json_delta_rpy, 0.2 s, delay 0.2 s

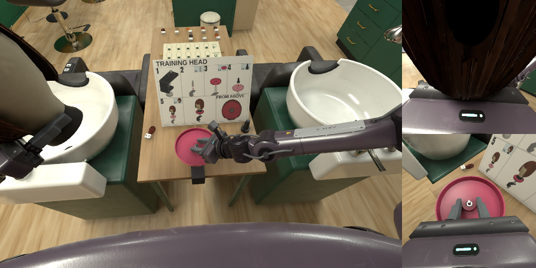R 474 -16 135, 46 61 -64, 80 -61 0, 34. L 386 270 462, 76 -64 11, -65 -76 0, 58. Base. Head -4 57. Camera 125 -3 755, 54 -4 -84, -7 -100 0

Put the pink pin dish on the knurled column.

{"right": {"grip": 0.44}, "left": {"grip": 0.44}}
